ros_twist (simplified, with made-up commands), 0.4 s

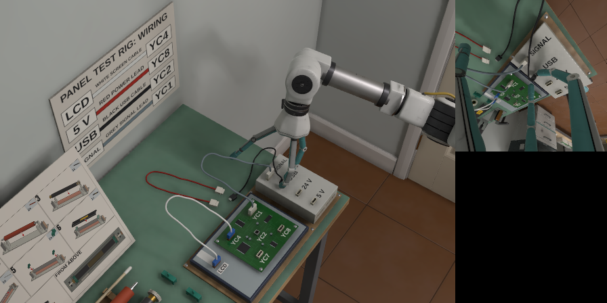R 620 -234 79, -1 30 -95, -100 -8 -2, 105, tips 0 -132 182, 19 11 200, -19 11 199. Base. Camera 272 731 1437, 29 -56 -78, -89 -46 0

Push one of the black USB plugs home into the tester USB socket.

twist: {linear: {x: 0.001, y: -0.001, z: 0.001}, angular: {x: -0.01, y: 0.00, z: 0.00}}
gripper: {position: 0.104}
thumb: {thumb_x: 0.000, thumb_y: 0.000, thumb_z: 0.000}
index: {index_x: 0.000, index_y: 0.000, index_z: 0.000}
middle: {middle_x: 0.000, middle_y: 0.000, middle_z: 0.000}
cmd_vel: {linear: {x: 0.000, y: 0.000}, angular: {z: 0.000}}
